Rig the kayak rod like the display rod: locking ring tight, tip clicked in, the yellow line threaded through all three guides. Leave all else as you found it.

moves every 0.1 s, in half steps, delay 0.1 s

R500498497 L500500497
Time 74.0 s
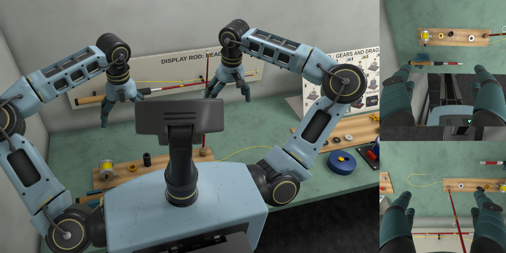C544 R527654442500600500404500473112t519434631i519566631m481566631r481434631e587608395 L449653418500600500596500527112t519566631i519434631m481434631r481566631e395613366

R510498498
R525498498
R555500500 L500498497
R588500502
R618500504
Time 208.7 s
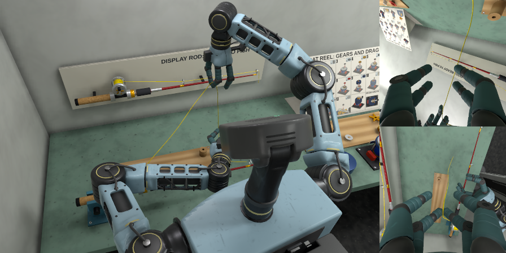C544 R521645457500600500541500409038t518473631i519527631m481507630r481493630e581622421 L527689436519520596405527513040t518528631i519472631m481472631r481528631e441670372

L458480511495494543500
L465484510497496534500
L475488505499496526500
L485492503
hold
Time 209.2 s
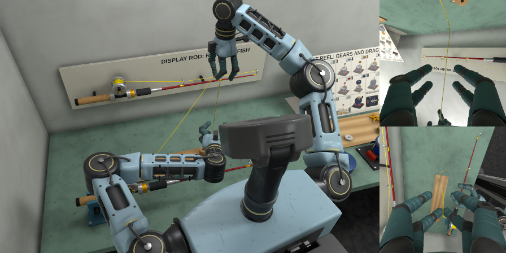C544 R523642458500600500543500410038t518473631i519527631m481507630r481493630e580622421 L519686438510526596400502509040t518528631i519472631m481472631r481528631e440663372

L498498499
hold
hold
hold
hold
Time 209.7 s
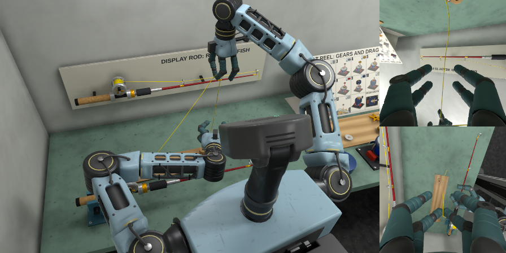C544 R523642458500600500543500410038t518473631i519527631m481507630r481493630e580622421 L519686439509527596400500509040t518528631i519472631m481472631r481528631e440662372

hold
B499496497
B498485490
B496471481
B494459474
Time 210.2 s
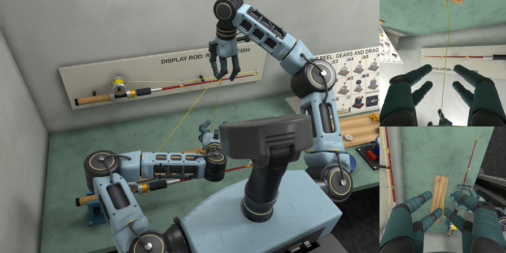C544 R527642458501600500541500409038t518473631i519527631m481507630r481493630e588622421 L523685439511526596401501511040t518528631i519472631m481472631r481528631e447662376

B492451468
R513500501 B491447465
B492449466
B493455470
B494466477
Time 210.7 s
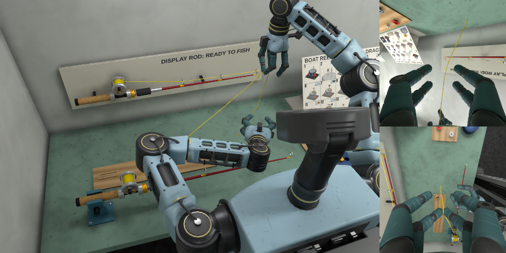C544 R572642466500600500530500405038t518473631i519527631m481507630r481493630e625622421 L565686447522527594403500522040t518528631i519472631m481472631r481528631e479662393

B496479486
hold
hold
hold
hold
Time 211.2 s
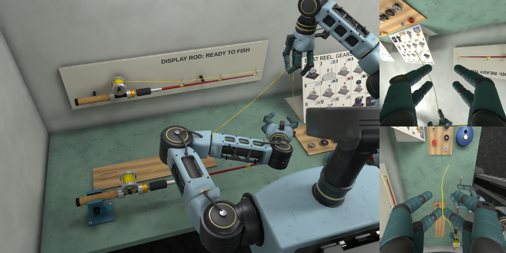C544 R582642467500600500527500404038t518473631i519527631m481507630r481493630e632622420 L575685448525526593403500526040t518528631i519472631m481472631r481528631e486662396

hold
hold
hold
hold
hold
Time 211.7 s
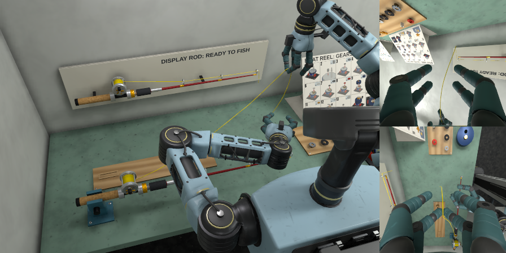C544 R583642467500600500527500404038t518473631i519527631m481507630r481493630e633622420 L576686448525527593403500526040t518528631i519472631m481472631r481528631e486662396

hold
hold
hold
hold
hold
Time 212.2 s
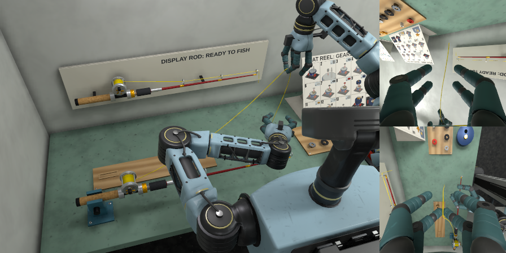C544 R582642467500600500527500404038t518473631i519527631m481507630r481493630e633622420 L576686448525527593403500526040t518528631i519472631m481472631r481528631e486662396

hold
hold
hold
hold
hold
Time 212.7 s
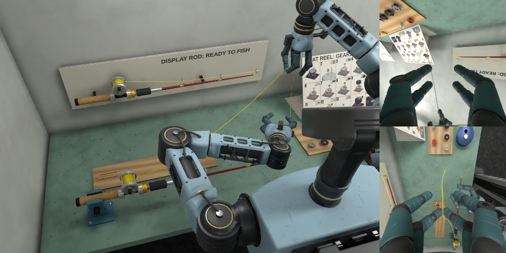C544 R582642467500600500527500404038t518473631i519527631m481507630r481493630e633622420 L576686448525527593403500526040t518528631i519472631m481472631r481528631e486662396

hold
hold
hold
hold
hold
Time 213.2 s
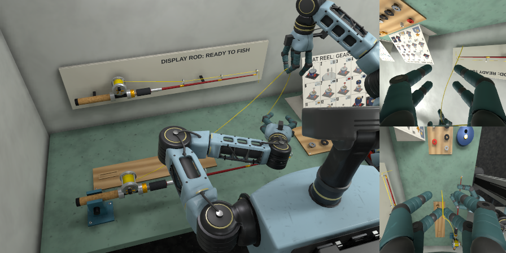C544 R582642467500600500527500404038t518473631i519527631m481507630r481493630e633622420 L576686448525527593403500526040t518528631i519472631m481472631r481528631e486662396

hold
hold
hold
hold
hold
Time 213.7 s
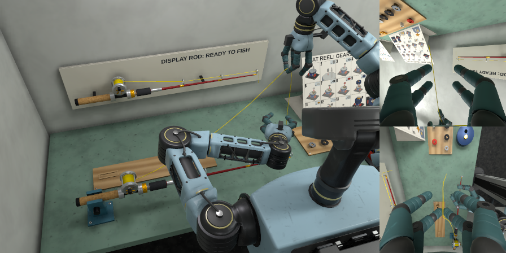C544 R582642467500600500527500404038t518473631i519527631m481507630r481493630e633622420 L576686448525527593403500526040t518528631i519472631m481472631r481528631e486662396

hold
hold
hold
hold
hold
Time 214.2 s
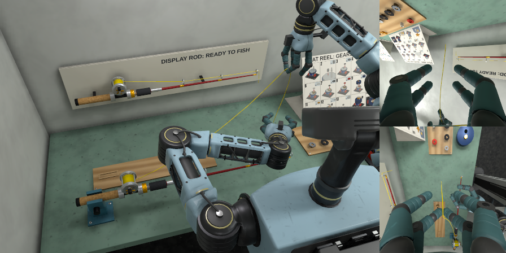C544 R582642467500600500527500404038t518473631i519527631m481507630r481493630e633622420 L576686448525527593403500526040t518528631i519472631m481472631r481528631e486662396

hold
hold
hold
hold
hold
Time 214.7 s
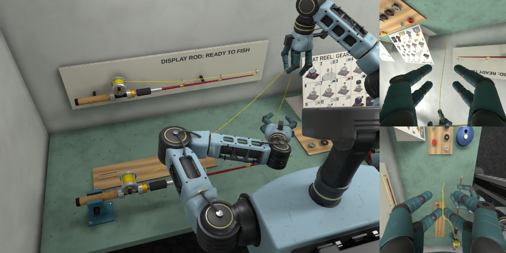C544 R582642467500600500527500404038t518473631i519527631m481507630r481493630e633622420 L576686448525527593403500526040t518528631i519472631m481472631r481528631e486662396

hold
hold
hold
hold
hold
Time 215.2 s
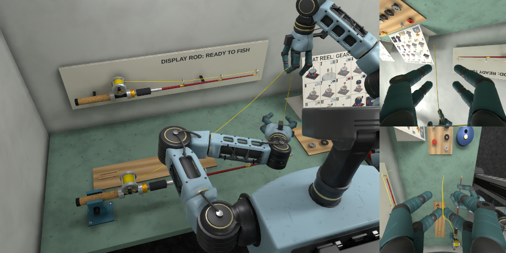C544 R582642467500600500527500404038t518473631i519527631m481507630r481493630e633622420 L576686448525527593403500526040t518528631i519472631m481472631r481528631e486662396

hold
hold
hold
hold
hold
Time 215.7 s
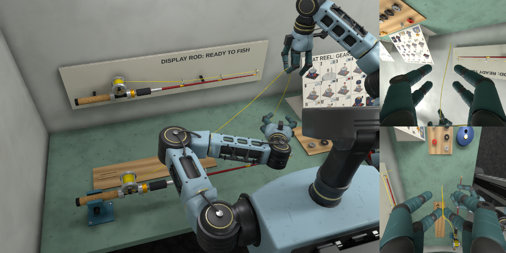C544 R582642467500600500527500404038t518473631i519527631m481507630r481493630e633622420 L576686448525527593403500526040t518528631i519472631m481472631r481528631e486662396

hold
hold
hold
hold
hold
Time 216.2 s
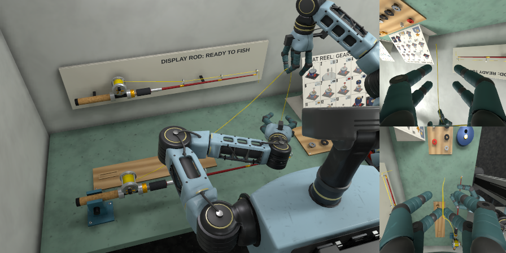C544 R582642467500600500527500404038t518473631i519527631m481507630r481493630e633622420 L576686448525527593403500526040t518528631i519472631m481472631r481528631e486662396

hold
hold
hold
hold
hold
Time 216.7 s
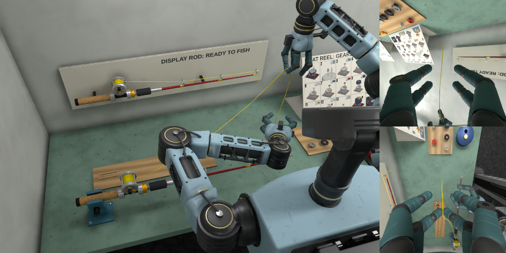C544 R582642467500600500527500404038t518473631i519527631m481507630r481493630e633622420 L576686448525527593403500526040t518528631i519472631m481472631r481528631e486662396

hold
hold
hold
hold
hold
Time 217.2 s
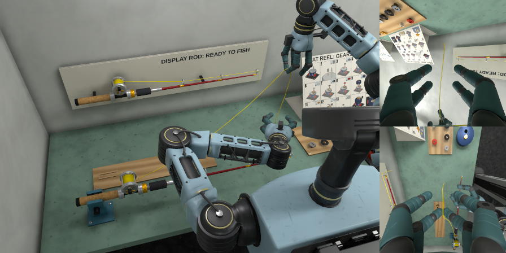C544 R582642467500600500527500404038t518473631i519527631m481507630r481493630e633622420 L576686448525527593403500526040t518528631i519472631m481472631r481528631e486662396

hold
hold
hold
hold
hold
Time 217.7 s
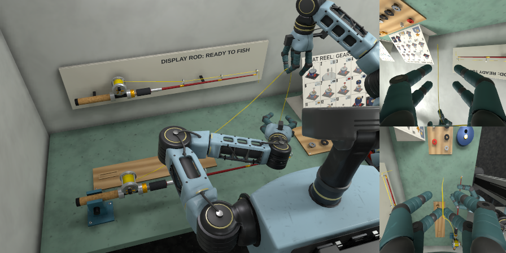C544 R582642467500600500527500404038t518473631i519527631m481507630r481493630e633622420 L576686448525527593403500526040t518528631i519472631m481472631r481528631e486662396

hold
hold
hold
hold
hold
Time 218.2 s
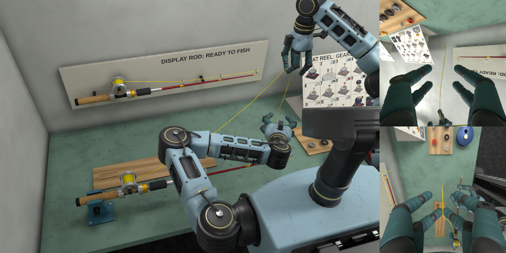C544 R582642467500600500527500404038t518473631i519527631m481507630r481493630e633622420 L576686448525527593403500526040t518528631i519472631m481472631r481528631e486662396

hold
hold
hold
hold
hold
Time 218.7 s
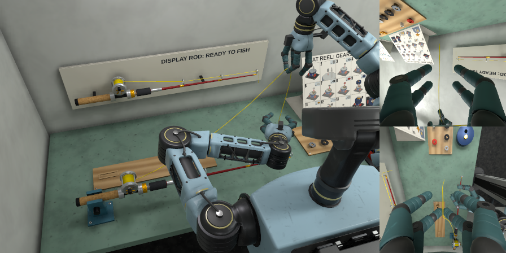C544 R582642467500600500527500404038t518473631i519527631m481507630r481493630e633622420 L576686448525527593403500526040t518528631i519472631m481472631r481528631e486662396

hold
hold
hold
hold
hold
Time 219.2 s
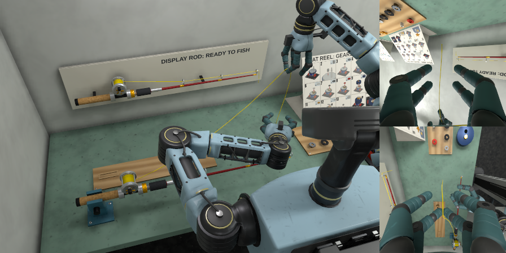C544 R582642467500600500527500404038t518473631i519527631m481507630r481493630e633622420 L576686448525527593403500526040t518528631i519472631m481472631r481528631e486662396

hold
hold
hold
hold
hold
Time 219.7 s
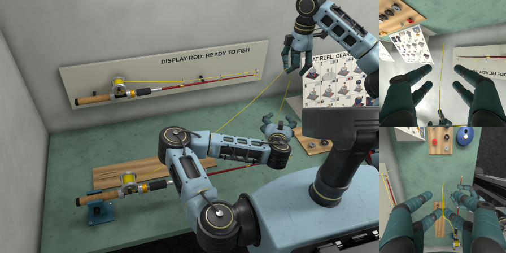C544 R582642467500600500527500404038t518473631i519527631m481507630r481493630e633622420 L576686448525527593403500526040t518528631i519472631m481472631r481528631e486662396

hold
hold
hold
hold
hold
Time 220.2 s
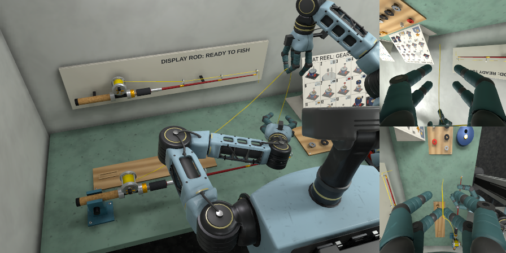C544 R582642467500600500527500404038t518473631i519527631m481507630r481493630e633622420 L576686448525527593403500526040t518528631i519472631m481472631r481528631e486662396

hold
hold
hold
hold
hold
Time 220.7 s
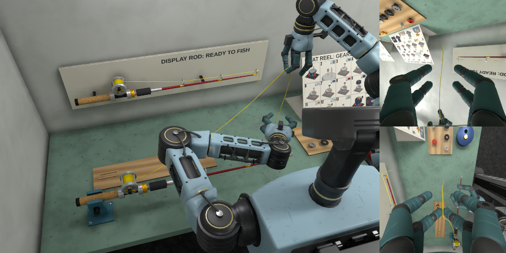C544 R582642467500600500527500404038t518473631i519527631m481507630r481493630e633622420 L576686448525527593403500526040t518528631i519472631m481472631r481528631e486662396

hold
hold
hold
hold
hold
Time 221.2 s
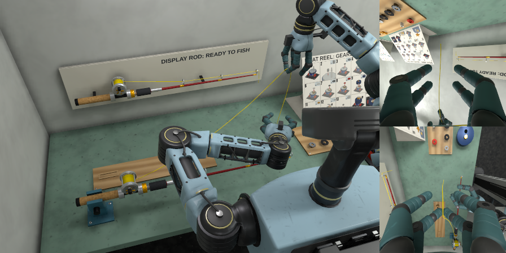C544 R582642467500600500527500404038t518473631i519527631m481507630r481493630e633622420 L576686448525527593403500526040t518528631i519472631m481472631r481528631e486662396

hold
hold
hold
hold
hold
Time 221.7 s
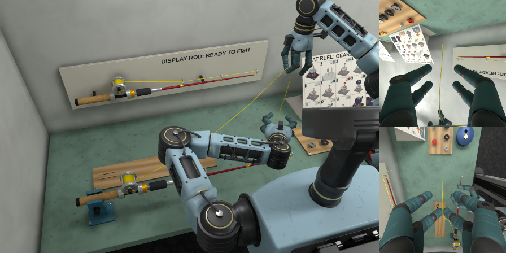C544 R582642467500600500527500404038t518473631i519527631m481507630r481493630e633622420 L576686448525527593403500526040t518528631i519472631m481472631r481528631e486662396

hold
hold
hold
hold
hold
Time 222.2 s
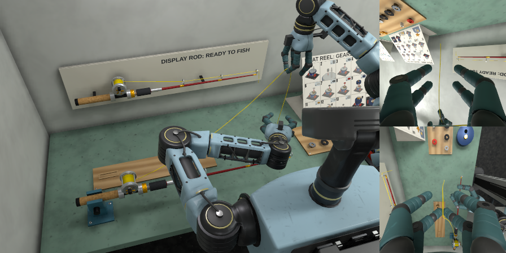C544 R582642467500600500527500404038t518473631i519527631m481507630r481493630e633622420 L576686448525527593403500526040t518528631i519472631m481472631r481528631e486662396

hold
hold
hold
hold
hold
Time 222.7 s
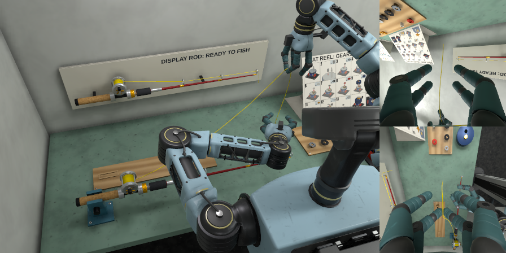C544 R582642467500600500527500404038t518473631i519527631m481507630r481493630e633622420 L576686448525527593403500526040t518528631i519472631m481472631r481528631e486662396

hold
hold
hold
hold
hold
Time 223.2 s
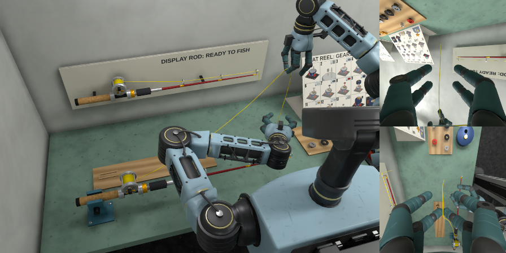C544 R582642467500600500527500404038t518473631i519527631m481507630r481493630e633622420 L576686448525527593403500526040t518528631i519472631m481472631r481528631e486662396

hold
hold
hold
hold
hold
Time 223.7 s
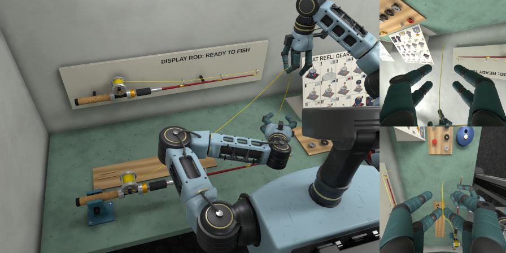C544 R582642467500600500527500404038t518473631i519527631m481507630r481493630e633622420 L576686448525527593403500526040t518528631i519472631m481472631r481528631e486662396

hold
hold
hold
hold
hold
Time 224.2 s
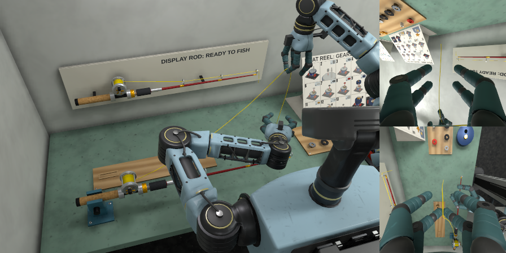C544 R582642467500600500527500404038t518473631i519527631m481507630r481493630e633622420 L576686448525527593403500526040t518528631i519472631m481472631r481528631e486662396

hold
hold
hold
hold
hold
